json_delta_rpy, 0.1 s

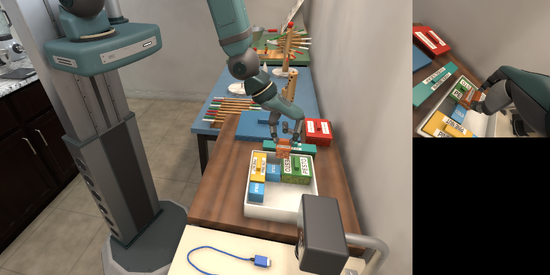R 600 127 138, 3 -6 -100, 96 29 1, 14, tips 15 26 125, 15 66 125, 7 44 67. Base. Camera 746 -420 538, -49 65 -58, 83 56 -7

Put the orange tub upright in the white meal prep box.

{"arm": {"position": {"x": -6.4, "y": 3.3, "z": -4.3}, "rotation": {"roll": 0.1, "pitch": -0.2, "yaw": 0.5}, "grip": 0.00}}
